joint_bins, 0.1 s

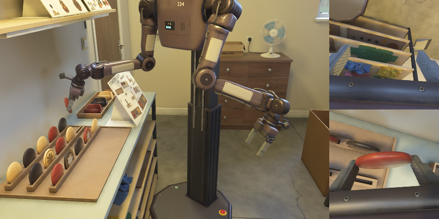R joints -7 13 17 94 9 -68 10, 459 -490 160, 29 -38 -88, -55 -82 17, 86. L joints 25 -7 137 94 -50 -103 -123, 87 411 70, 35 -29 -89, 64 77 0, 110. Torso joints 944. Base. Camera 1155 888 696, -67 -64 -37, -68 73 -2

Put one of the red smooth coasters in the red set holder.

129 127 136 126 116 122 119 178 128 128 128 128 128 128 128 255 128 128 128 128
